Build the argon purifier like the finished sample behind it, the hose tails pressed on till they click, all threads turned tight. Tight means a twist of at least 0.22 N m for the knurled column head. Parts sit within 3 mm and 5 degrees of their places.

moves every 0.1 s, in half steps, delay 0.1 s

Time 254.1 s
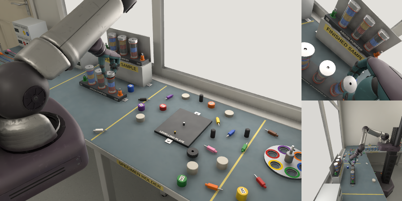C533 R449638517500600500553500585035t515521624i524571626m506572625r489542556l478542551e478537431

hold
hold
R501498497
hold
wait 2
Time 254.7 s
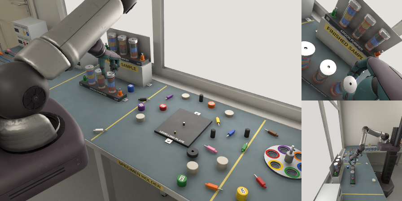C533 R449638517500600500553500585035t515521624i524571626m506571625r489542556l478542551e478537431

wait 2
R499498498500514500500
R499498498500528500500
R499498498500540500500t502515497r500501500
R499498498500544500500
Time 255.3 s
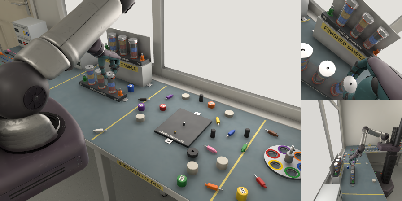C533 R449638517500600500562500578035t514521624i524571626m506571625r490543556l478542551e476538433

R501498497500546500500
R501498497500544500500t502511498i499494499m500495499
R500498496500532500500t501504500i500498500m500498500
R501496497t500499500i500501500m500501500
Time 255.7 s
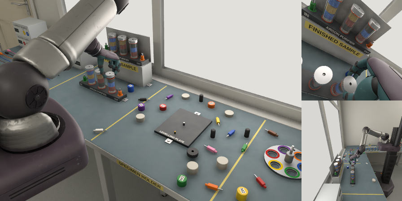C533 R449638518500600500579500562036t514520625i524571626m506572625r490543556l478542551e471539436

R500496496500508500500t500497500i500503500m500503500
Rt500495500i500505500m500505500
Rt500495500i500506500m500505500r500498503l501498503
Rt501497500r500499503l501497505
